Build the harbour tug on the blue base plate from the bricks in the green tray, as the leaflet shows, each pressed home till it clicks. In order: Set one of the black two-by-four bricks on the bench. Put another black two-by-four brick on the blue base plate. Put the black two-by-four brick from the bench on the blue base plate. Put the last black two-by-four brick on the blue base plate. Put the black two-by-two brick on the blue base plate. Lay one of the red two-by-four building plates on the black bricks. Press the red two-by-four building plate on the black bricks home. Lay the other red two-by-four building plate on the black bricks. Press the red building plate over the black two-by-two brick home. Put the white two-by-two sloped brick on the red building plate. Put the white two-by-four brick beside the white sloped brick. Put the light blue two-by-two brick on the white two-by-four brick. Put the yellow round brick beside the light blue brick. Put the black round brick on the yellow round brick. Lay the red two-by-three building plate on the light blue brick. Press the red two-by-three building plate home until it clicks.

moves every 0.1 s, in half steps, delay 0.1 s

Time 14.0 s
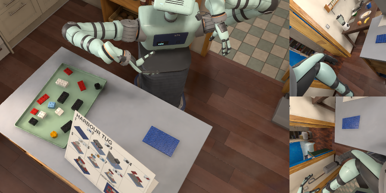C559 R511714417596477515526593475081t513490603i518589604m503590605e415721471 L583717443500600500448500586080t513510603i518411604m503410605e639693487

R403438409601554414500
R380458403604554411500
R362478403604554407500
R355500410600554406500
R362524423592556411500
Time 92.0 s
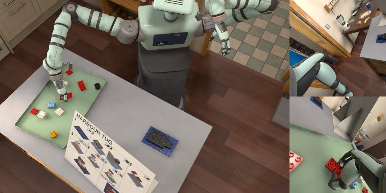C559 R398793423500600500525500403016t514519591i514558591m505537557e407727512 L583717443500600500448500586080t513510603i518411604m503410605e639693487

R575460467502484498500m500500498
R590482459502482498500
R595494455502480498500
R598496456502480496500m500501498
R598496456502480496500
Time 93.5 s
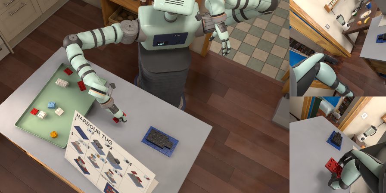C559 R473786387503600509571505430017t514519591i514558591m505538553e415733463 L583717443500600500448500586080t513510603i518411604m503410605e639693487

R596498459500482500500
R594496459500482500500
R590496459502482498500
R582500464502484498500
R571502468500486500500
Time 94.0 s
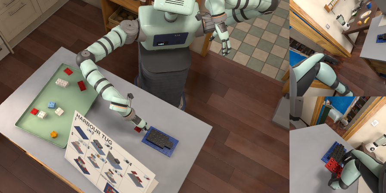C559 R499786375502599513583506444017t514519591i514558591m505538553e432737441 L583717443500600500448500586080t513510603i518411604m503410605e639693487

R556506475500488500500
R542512483500492500500e549512470
R527516489
R513514494498498498500
R504508500
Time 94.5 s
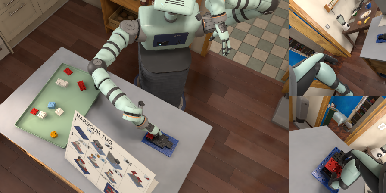C559 R511790370500599514587506451017t514519591i514558591m505538553e446741432 L583717443500600500448500586080t513510603i518411604m503410605e639693487

hold
hold
hold
Rt499510496
hold
R498498502
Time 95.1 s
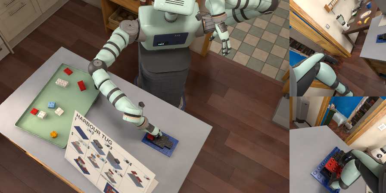C559 R512791369501599513587505451017t514519591i514558591m505538553e446742432 L583717443500600500448500586080t513510603i518411604m503410605e639693487

hold
hold
hold
R496502502498504500500
R494508503494508499500
R495510505
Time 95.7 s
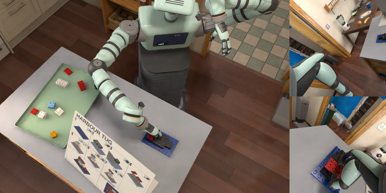C559 R511791369501599513587505450017t513519591i514558591m505538553e445742432 L583717443500600500448500586080t513510603i518411604m503410605e639693487

R496506502498504498500
hold
R500498502
hold
hold
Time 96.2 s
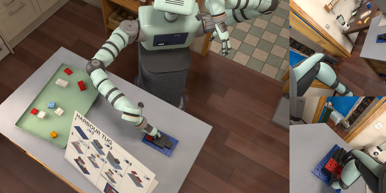C559 R510793369503599510585503447017t513519591i514558591m505538553e443743433 L583717443500600500448500586080t513510603i518411604m503410605e639693487

hold
R502498504500498498500
hold
R502500502
R500502502
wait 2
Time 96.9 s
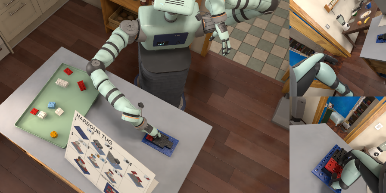C559 R511794369504599510585502448017t513519591i514558591m505538553e443743433 L583717443500600500448500586080t513510603i518411604m503410605e639693487

hold
Rt500505498i501494498
R500498502t500501500i500499500
R500496502t500499500i500501500
R500494502t500498500i500502500
Rt500497500i500502500
R500494504t499496500i499503500
R498480504498500504500t499495500i499505500m500499503
R495466505497500508500t500497500m500500505
R485472512497500512500m500500505
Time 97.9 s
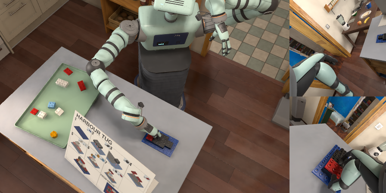C559 R510792369502599510585503448023t512514591i514562592m505538553e443742433 L583717443500600500448500586080t513510603i518411604m503410605e639693487

R476486519496500515500m500500505
R476496519496500515500m500500504
R482502514497498512500m500499504
R491506507
R498508504
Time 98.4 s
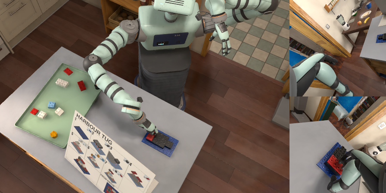C559 R505789373490599506585512448026t513513591i513565592m505537561e441737435 L583717443500600500448500586080t513510603i518411604m503410605e639693487

R500508502
R500508502
R500510502
R500514504
R500518504i500501501
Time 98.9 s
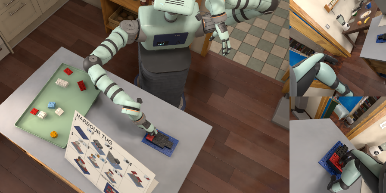C559 R505792373490599506585512448025t513513591i513565591m505536562e440739435 L583717443500600500448500586080t513510603i518411604m503410605e639693487

R498524504
R498528504i499502502
R498530502i499503503e507506495
Ri499503504e507504495
R496526504i499505505
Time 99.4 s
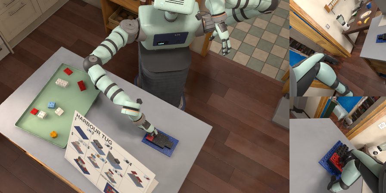C559 R505794372492600505585509448024t513513591i514563588m505536562e440739435 L583717444500600500448500586080t513510603i518411604m503410605e639693487

Ri498505506
hold
Ri498506507
R496528504i498507507
R498530504
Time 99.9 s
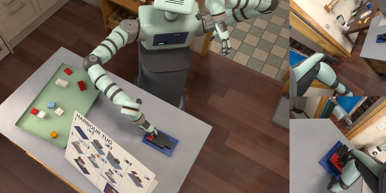C559 R505793372493600504585508448025t513513591i514563589m505536562e440739435 L583717444500600500448500586080t513510603i518411604m503410605e639693487

R498532504i498508507
R496534504i498509507
Ri498510507
hold
Ri498510507
Ri498511507
hold
R498524504
R498514504i498512507
R498508502
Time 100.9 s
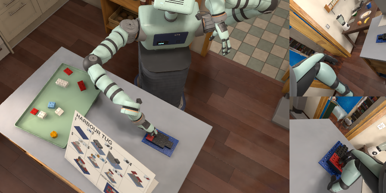C559 R505793373493600505585509448024t513513591i514563591m505536562e440739435 L583717444500600500448500586080t513510603i518411604m503410605e639693487

R498500502i498512505
R500490502i498512504
R500478502i498512502
R500462502i499507500
R497448506500502502500i501496497
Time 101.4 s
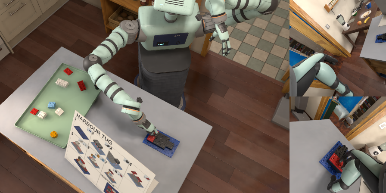C559 R505789372490599507585512448030t513513591i512575596m505536562e441738435 L583717443500600500448500586080t513510603i518411604m503410605e639693487

R485434512500514500500i501491496
R468428518498526498500i501491497
R439446527498536498500i501495498
R413468534500544498500
R400486540498546498500e434476572
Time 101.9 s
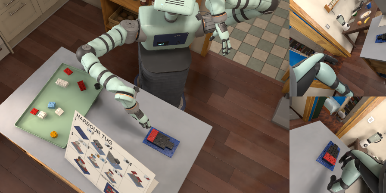C559 R495774377493600507571510431026t513513591i513566592m505536562e434729442 L583717443500600500448500586080t513510603i518411604m503410605e639693487

R398496542498546498500e438482576
R400498544498546498500e442498575
R400500544498546498500e450502574
R400500542498548500500
R400498542498548500500
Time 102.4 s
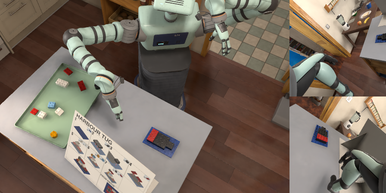C559 R467773388498600505535506406026t513513591i513566591m505536562e416726464 L583717443500600500448500586080t513510603i518411604m503410605e639693487

R400498542498546500500
R400498542498546500500
R398498544498546500500
R400498544498546502500
R406498539498544502500
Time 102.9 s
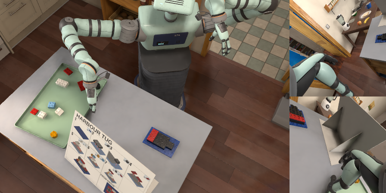C559 R439773399501600502491502400026t513513591i513566591m505536562e407728486 L583717443500600500448500586080t513510603i518411604m503410605e639693487

R416500536498540502500
R427504533498536502500
R439508527498530502500e497508529
R458514519500520502500
R475520511500510502500
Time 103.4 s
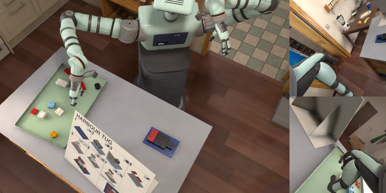C559 R419775407501600500459500409026t513513591i513566591m505536562e406730500 L583717443500600500448500586080t513510603i518411604m503410605e639693487

R489514507
hold
hold
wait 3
R504496502
hold
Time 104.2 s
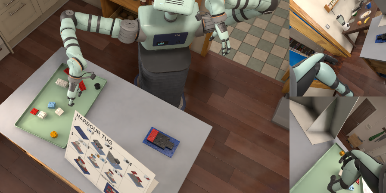C559 R416778408500600500456500410026t513513591i513566591m505536562e405730501 L583717443500600500448500586080t513510603i518411604m503410605e639693487

R502496502
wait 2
B502502497
B506508488
B512516476
B520524463
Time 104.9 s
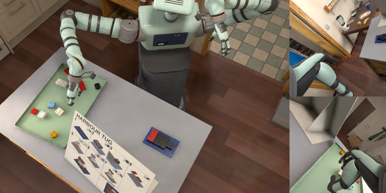C559 R415778409501600500455500411026t513513591i513566591m505536562e407730502 L582717442500600500450500586080t513510603i518411604m503410605e640693484

B526531452
B532537442
B536541435
B539544429
B541546426
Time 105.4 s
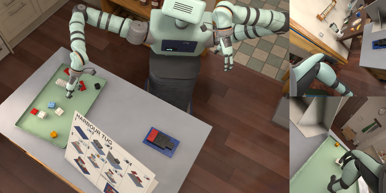C559 R413778420500600500439500421026t513513591i513566591m505536562e421730513 L583717420500600500467500594080t513510603i518411604m503410605e648693451

B542547425
B542546426
B539544429
B535540436
B531536444
